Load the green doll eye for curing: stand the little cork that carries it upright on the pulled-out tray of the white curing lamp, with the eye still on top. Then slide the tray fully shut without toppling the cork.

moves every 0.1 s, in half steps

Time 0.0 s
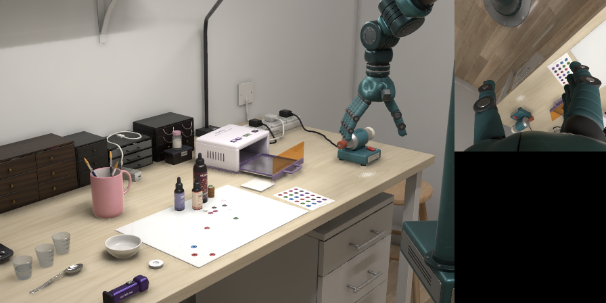C519 R595625657500600500400500496126t500424645i535574647m512574647r488574647l465574647

hold
Ri500503499l500503499
Ri500511495l500511495
Ri500517491l500517491
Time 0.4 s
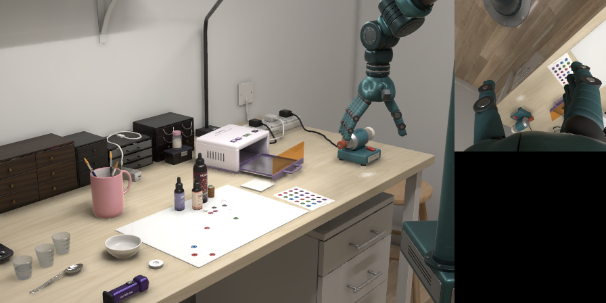C519 R595625657500600500400500496126t500424645i535577645m512574647r488574647l465577645

Ri500521487l500521487
Ri500516489l500516489
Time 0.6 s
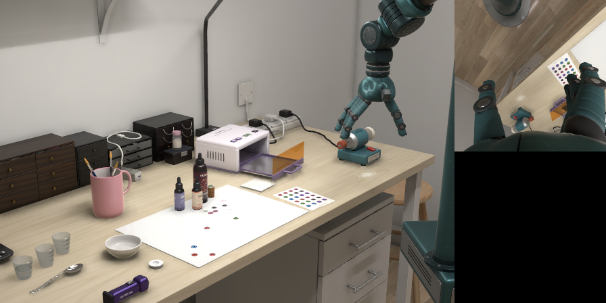C519 R595625657500600500400500496126t500424645i535589639m512574647r488574647l465589639

Ri500511492l500511492
Ri500507495l500507495
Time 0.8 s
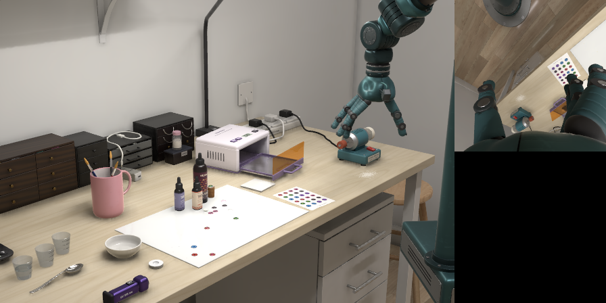C519 R595625657500600500400500496126t500424644i535598633m512574647r488574647l465598633

Ri500505496l500505496
hold
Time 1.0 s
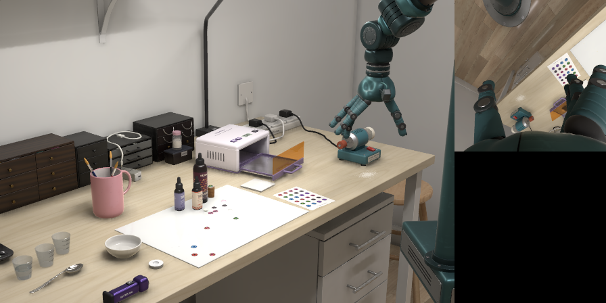C519 R595625657500600500400500496126t500424644i535602629m512574647r488574647l465602629

R487504502500504500500t500504500m500496500r500496500
R469510507498510499500t500507500m500493500r500493500
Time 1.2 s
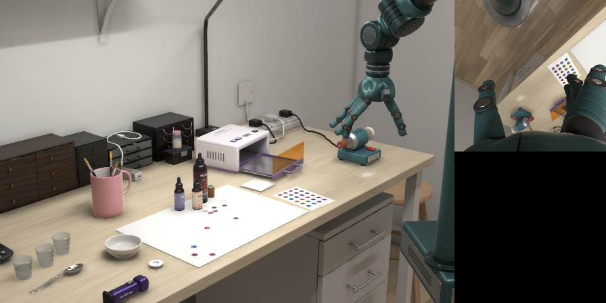C519 R594626657500600500400500497126t500425645i535600631m512573647r488573647l465600631

R443520511494520499500t500510500m500491500r500491500
R419528516491530500500t500510499m500490499r500490499
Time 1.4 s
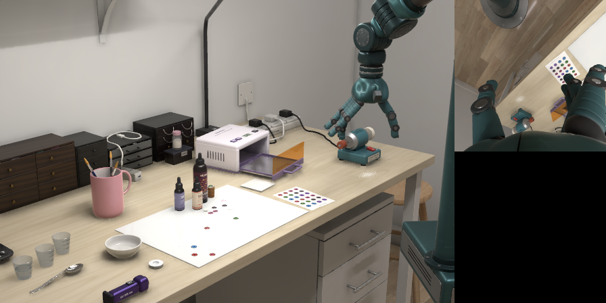C519 R589627658500600498400500503118t500430645i535600632m512566647r488566647l465600632

R401536521491536500500t500509499m500490499r500490499
R393538523491540500500t500508500m500489500r500489500
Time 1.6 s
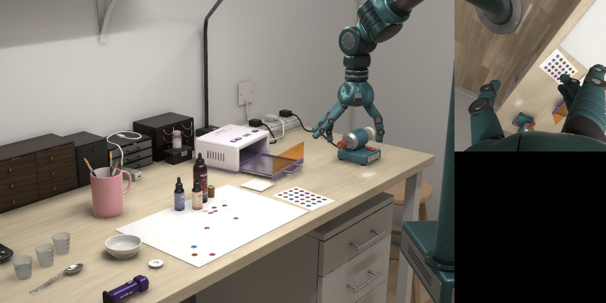C519 R580631660500600495401501515105t500436645i535600632m512560647r488560647l465600632

R391538522492540503500t500507500m500490500r500490500
R390538524491540504500t500507500m500489500r500489500
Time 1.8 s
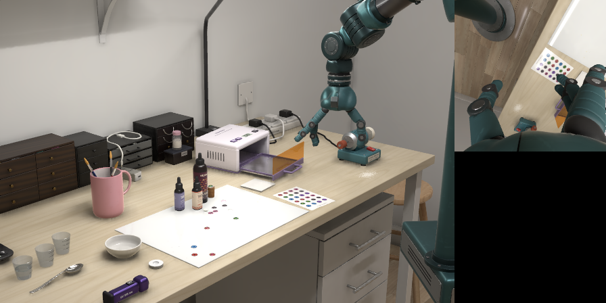C519 R569634662500600492404502528096t500439645i535600632m512553647r488553647l465600632

R391538522491538504500t500507499m500489500r500489500
R391538522491540504500t500508499m500488500r500488500
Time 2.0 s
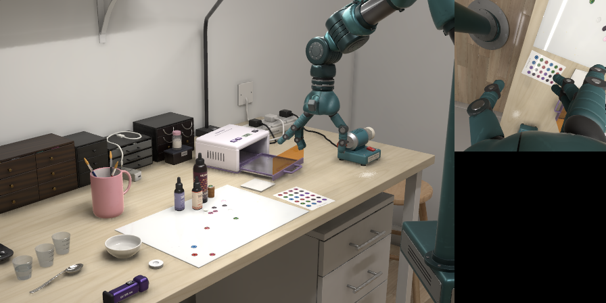C519 R559638665497599489409502541086t500443645i535600632m512547646r488547646l465600632

R390538521493540505500t500509499m500488500r500488500
R391538522492540507500t500509500m500488500r500488500
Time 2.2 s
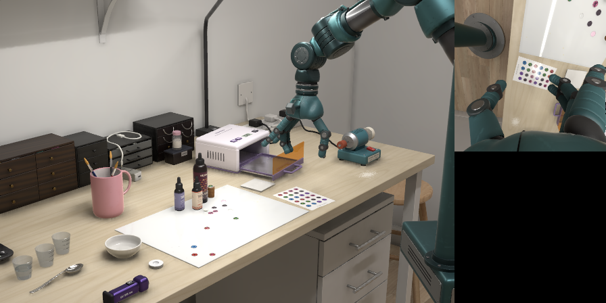C519 R548642667495599487415502553075t500447644i535600632m512540647r488540647l465600632

R393538523492540507500t500510500m500488500r500488500
R393538523492540507500t500511500m500488500r500488500
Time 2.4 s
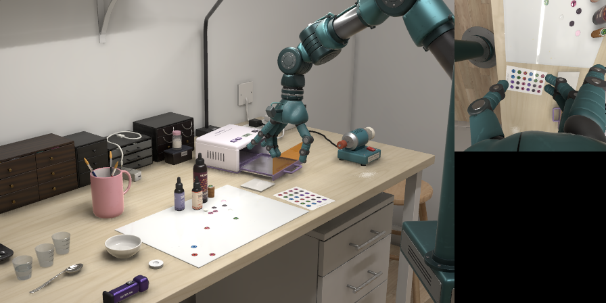C519 R537646669491599485423503564064t500451645i535600632m512533647r488533647l465600632

R391538522494540508500t500511500m500495500r500495500
R391538522494540508500t500510500m500495500r500495500
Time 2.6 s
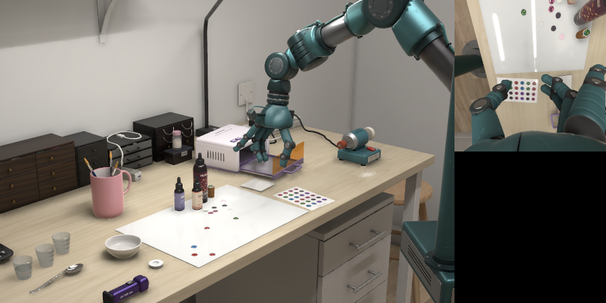C519 R527649671487598484432503573052t500457645i535600632m512527647r488527647l465600632

R391538522493540510500t500511500
R393538523494538511500t500512500
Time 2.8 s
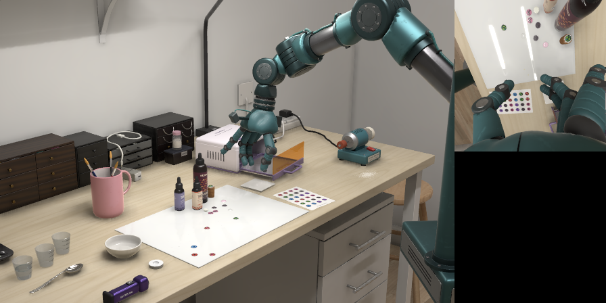C519 R516653674483597484443503582046t500462645i535600632m512525647r488525647l465600632

R396538522494538511500t500509500m500499500r500499500
R399534520495536509500t500507499i500502498m500494499r500494499l500502498
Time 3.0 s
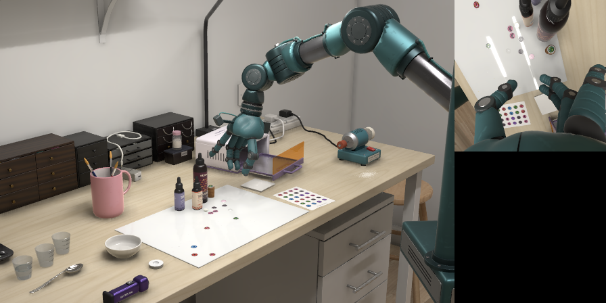C519 R506657676478596485453503588039t500467645i535600632m512525647r488525647l465600632

R416530517496532507500t500501500i500503497m500499500r500499500l500503497
R437520512499524506500t500503500m500501500r500501500
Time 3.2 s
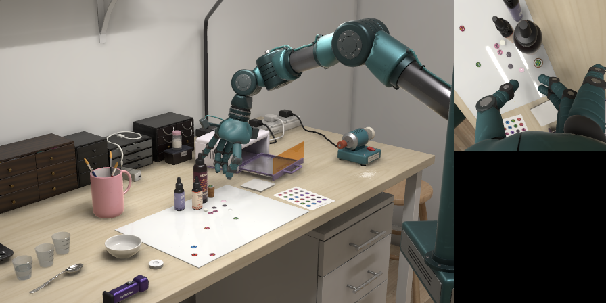C519 R497660678475596486464504593034t500470644i535599632m512522646r488522646l465599632

R466512509500514504500t500506499i500503497m500498500r500498500l500503497
R485504503t500513497i500500499m500492498r500492498l500500499
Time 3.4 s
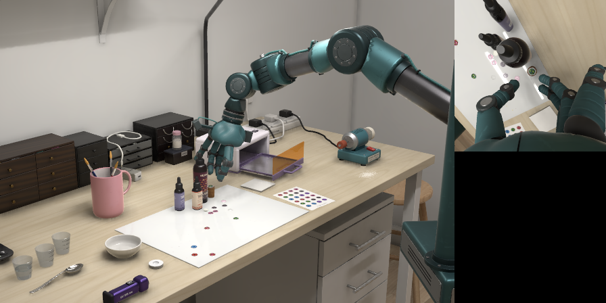C519 R493661679473595487469504595034t500471644i535599633m512523646r488523646l465599633

Rt500502500i500504497m500502500r500502500l500504497
R500500500
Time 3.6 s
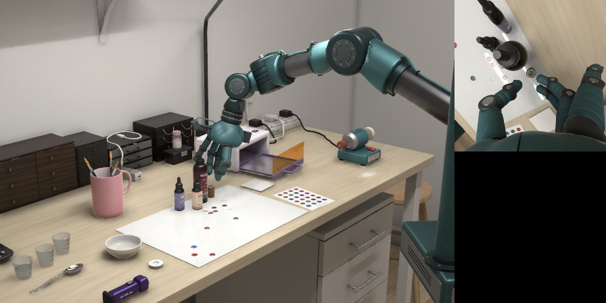C519 R492661679472595488469504595024t500476643i535597634m512519645r488519645l465597634

Rt500497501i500507494l500507494
Ri500504496l500504496
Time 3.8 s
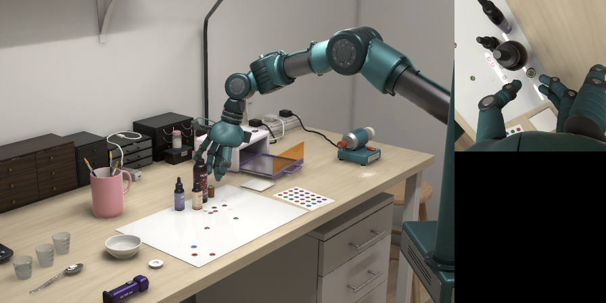C519 R492661679472595488469503595031t500474644i535600631m512524646r488524646l465600631

hold
hold
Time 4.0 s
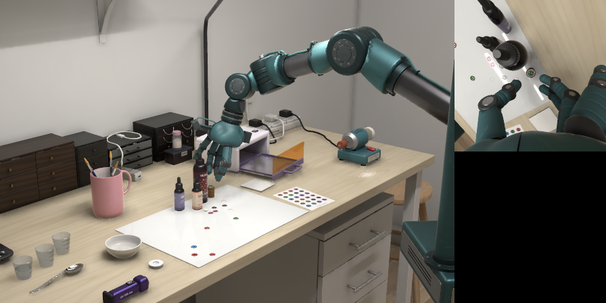C519 R492662679472595488469503595032t500474644i535602630m512524646r488524646l465602630

R496516498
R490534497
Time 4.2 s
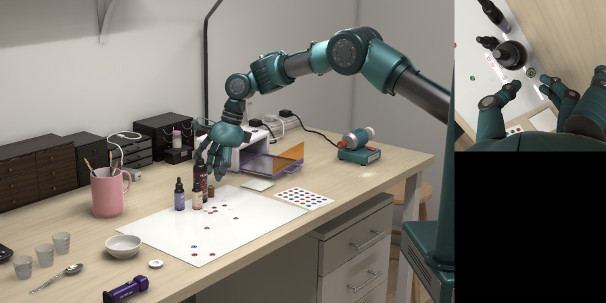C519 R492662679472595488469503595032t500474644i535603629m512524646r488524646l465603629

R487548495
R487548495
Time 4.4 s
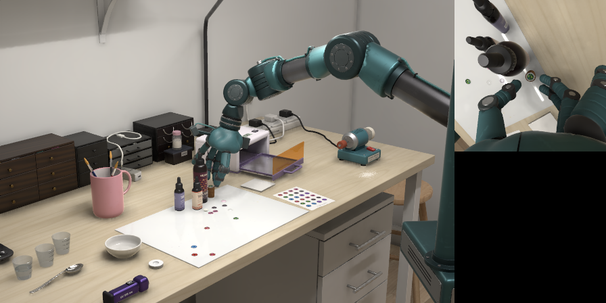C519 R491667679472595487469504595032t500474644i535603629m512525646r488525646l465603629

R488540496
R490532497
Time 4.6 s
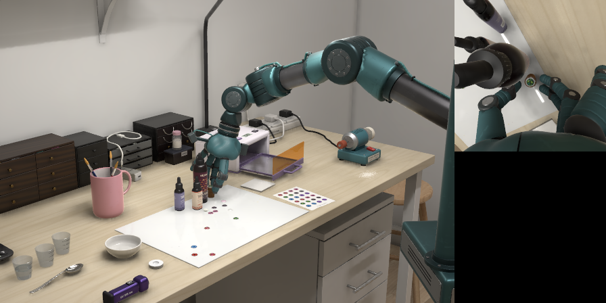C519 R490671678472595487469504595032t500474644i535603629m512525646r488525646l465603629

R494516499
hold
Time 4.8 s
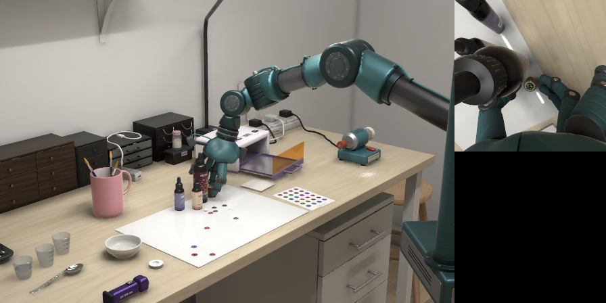C519 R489673678472595487469503595032t500474644i535603629m512525646r488525646l465603629

hold
R500498500t500501500m500499500r500499500
Rt500504500m500496500r500496500
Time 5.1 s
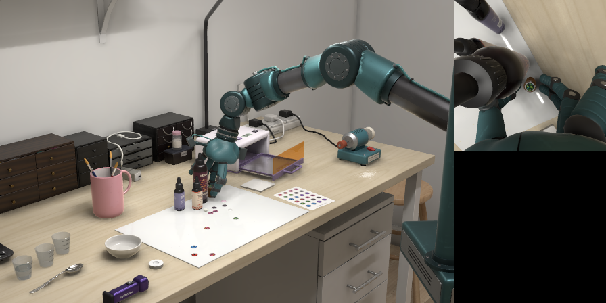C519 R489673678472595488469503595032t500474644i535603629m512524646r488524646l465603629

R500496500
Rt500504500m500496500r500496500
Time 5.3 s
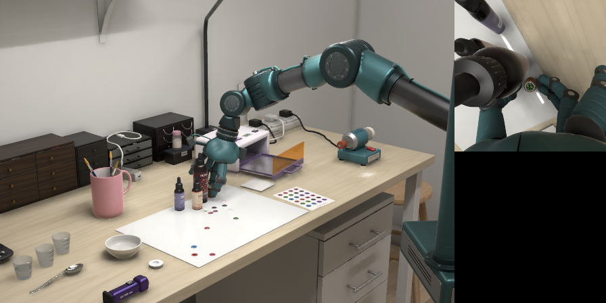C519 R489673678472595488469503595028t500476644i535603629m512522646r488522646l465603629

R500496500t500504500m500496500r500496500
Rt500504500m500496500r500496500
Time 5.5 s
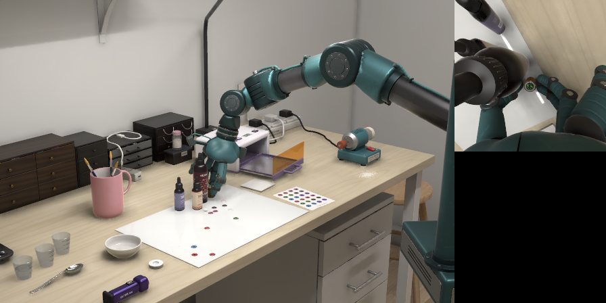C519 R489673678472595488469503595024t500478644i535603629m512520646r488520646l465603629

R500496500t500504500m500496500r500496500
Rt500504500m500496500r500496500
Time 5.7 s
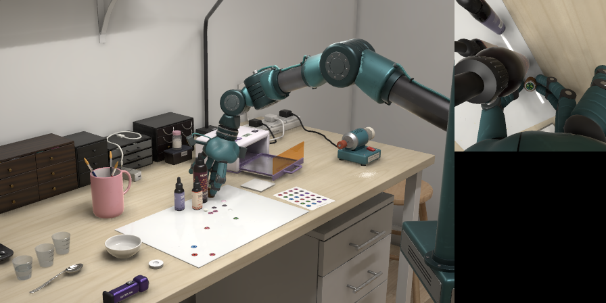C519 R489672678472595488469503595019t500480644i535603629m512517646r488517646l465603629

R500496500t500504500m500496500r500496500
Rt500504500m500496500r500496500
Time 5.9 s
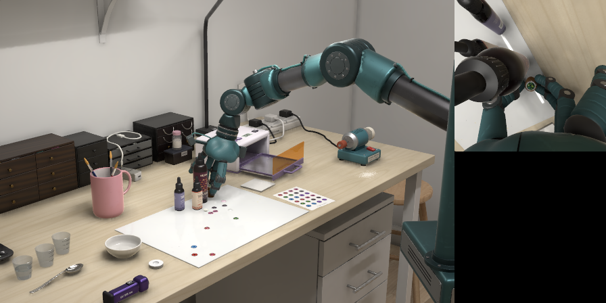C519 R489672678472595488469503595016t500481644i535603629m512515646r488516646l465603629

R499496502t500499500m500499500r500501500
R502494501t500500499i500499502r500500499l500499502
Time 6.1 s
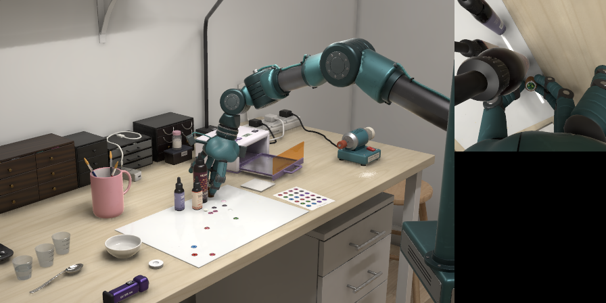C519 R489672678472595488469503595015t500482644i535603629m512515647r488515647l465603629

R505482503i500498502l500498502
R512466504t500501500i500497503r500499500l500497503
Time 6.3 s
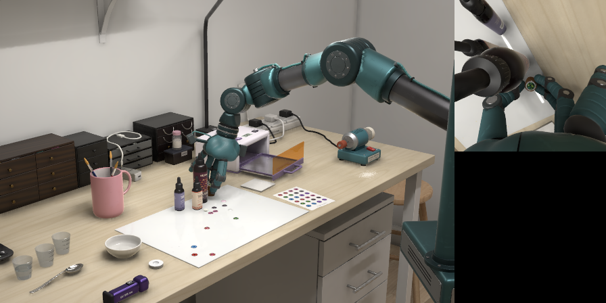C519 R489671678472595488469503595016t500481644i535603629m512515647r488516646l465603629

R520438508i500498502l500498502
R530420516500502500500
